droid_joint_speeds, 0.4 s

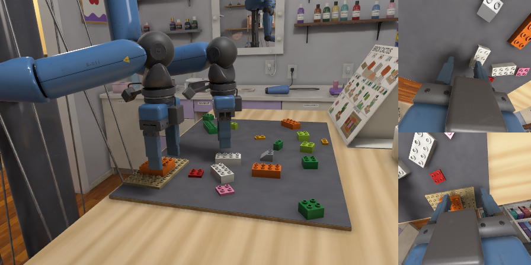R joints -35 -12 112 0 -101 38, 296 -57 77, 0 0 -100, -7 -100 0, 71. L joints -16 -4 102 0 -98 35, 383 127 60, 0 1 -100, 33 -94 -1, 49. Torso joints 832. Base. Camera 576 -623 321, -32 90 -29, 95 32 -5

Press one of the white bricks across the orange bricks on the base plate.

[0.64, 0.32, -0.33, 0.00, 0.00, -0.61, 0.24, -0.17, 0.16, -0.23, 0.00, 0.07, -0.14, 0.47, 0.000, 0.000, 0.000, 0.000]
